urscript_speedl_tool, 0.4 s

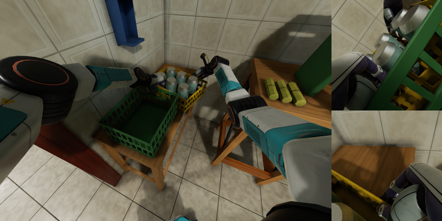R 179 426 700, -69 71 14, 41 22 88, 0, tips 16 39 122, 21 53 121, 7 54 122, -12 51 120, -28 52 106. L -39 423 570, 6 94 35, -67 30 -68, 29, tips 15 -26 122, 21 -70 123, 4 -70 123, -12 -70 120, -27 -72 108. Camera 508, 0 74 67, 100 0 0

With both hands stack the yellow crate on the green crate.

speedl(in_tool([0.000, 0.000, 0.000, 0.00, 0.00, 0.00]), a=5) # right
rq_move(255) # right
set_thumb([0.000, 0.000, 0.000]) # right
set_index([0.000, 0.000, 0.000]) # right
set_middle([0.000, 0.006, 0.004]) # right
set_ring([0.000, 0.000, 0.000]) # right
set_little([0.000, 0.000, 0.000]) # right
speedl(in_tool([0.000, 0.000, 0.000, 0.00, 0.00, 0.00]), a=5) # left
rq_move(215) # left
set_thumb([0.000, -0.018, 0.000]) # left
set_index([0.000, 0.022, -0.002]) # left
set_middle([0.000, 0.019, 0.000]) # left
set_ring([0.000, 0.021, 0.000]) # left
set_little([0.000, 0.018, 0.000]) # left
